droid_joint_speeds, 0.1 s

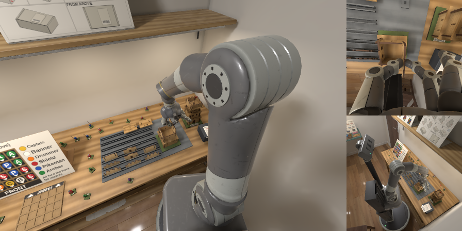R joints -16 11 3 122 -22 54 80, 474 116 1021, 4 -8 -100, 34 -94 9, 0, tips 0 -13 175, 30 95 176, 0 9 178, -30 108 170. Torso joints 780. Base. Camera 17 150 1645, 64 -5 -77, -8 -100 0

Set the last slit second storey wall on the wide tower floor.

[-0.07, 0.06, -0.01, -0.03, -0.12, 0.03, 0.13, 1.00, 0.000, 0.000, 0.000, 0.000, 0.000, 0.000, 0.000, 0.000, 0.000, 0.000, 0.000, 0.000, 0.000, 0.000, 0.000, 0.00]
